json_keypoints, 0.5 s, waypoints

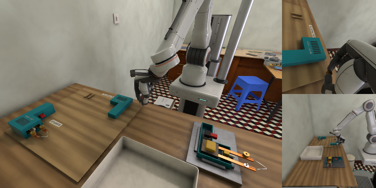R 453 -151 43, 8 -3 -100, -57 -82 -2, 2, tips 25 49 154, 26 82 157, 9 63 90, -14 59 80, -31 59 72. Base. Camera 925 174 433, -71 -48 -51, -57 82 0
{"arm": {"points": [443.5, -147.0, 163.0, 459.3, -141.9, 43.6, 446.9, -159.9, 43.2], "thumb": [24.5, 49.5, 154.2], "index": [25.7, 81.8, 156.5], "middle": [9.3, 63.3, 89.7], "ring": [-14.0, 59.5, 80.0], "little": [-31.0, 59.1, 72.1]}, "base": [0.0, 0.0, 0.000]}

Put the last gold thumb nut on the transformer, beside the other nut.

{"arm": {"points": [461.8, -50.2, 188.4, 504.0, -45.8, 75.7, 497.0, -64.5, 74.1], "thumb": [24.8, 54.4, 152.2], "index": [26.6, 76.8, 154.3], "middle": [9.4, 63.4, 89.7], "ring": [-15.0, 61.3, 79.1], "little": [-30.2, 58.5, 72.8]}, "base": [0.1, 0.0, 0.000]}
